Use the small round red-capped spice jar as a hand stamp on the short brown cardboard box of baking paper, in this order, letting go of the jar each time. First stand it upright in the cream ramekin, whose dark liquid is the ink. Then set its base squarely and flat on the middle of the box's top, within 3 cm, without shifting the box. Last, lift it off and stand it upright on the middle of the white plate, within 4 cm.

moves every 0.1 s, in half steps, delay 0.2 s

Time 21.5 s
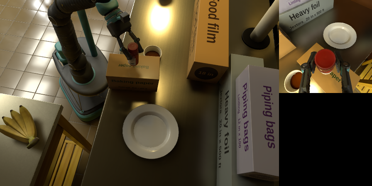C564 R496652365549561438422500438041e405679441

R498528501
R499524503
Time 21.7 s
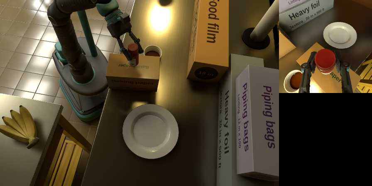C564 R496655364549561438421500438041e403679442

R500520500
R500514500
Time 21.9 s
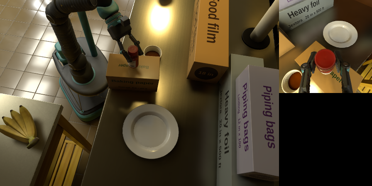C564 R496658365549561437422500438041e401679444

hold
hold
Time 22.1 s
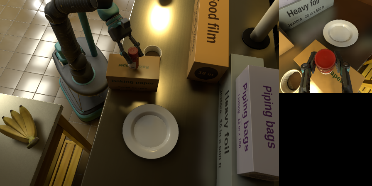C564 R496660365549560438422500438041e400679444

R500502500
hold
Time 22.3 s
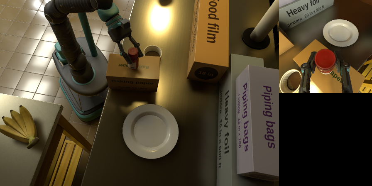C564 R496660365549560437421500438041e400679444

hold
R500502500500500500540
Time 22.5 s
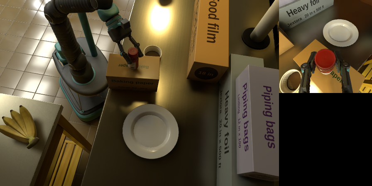C564 R496660365549560437422500438041e400679444

R500502500500500500540
R500502500500500500540
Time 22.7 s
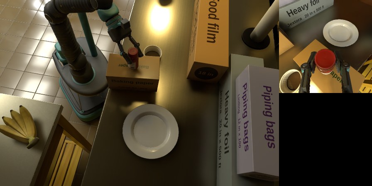C564 R496660365549560437422500438041e400679444

R500500500500500500540
R500498500500500500539
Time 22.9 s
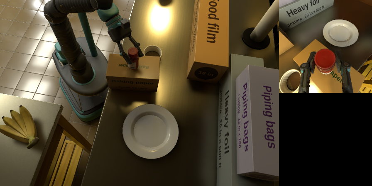C564 R496660365549560437422500438049e400679444

hold
hold
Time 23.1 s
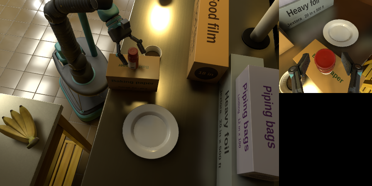C564 R496660365549560437422500438081e400679444

hold
hold
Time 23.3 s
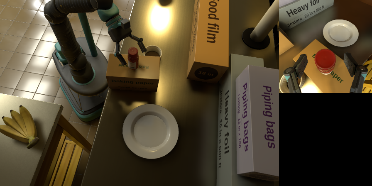C564 R496660365549560437422500438096e400679444

hold
hold
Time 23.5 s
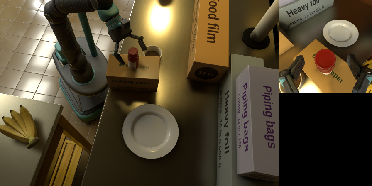C564 R496660365549560437422500438096e400679444

hold
R500500500500500500460
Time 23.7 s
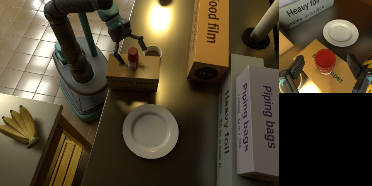C564 R496660365549560437422500438096e400679444

R500500500500500500460
R500500500500500500460
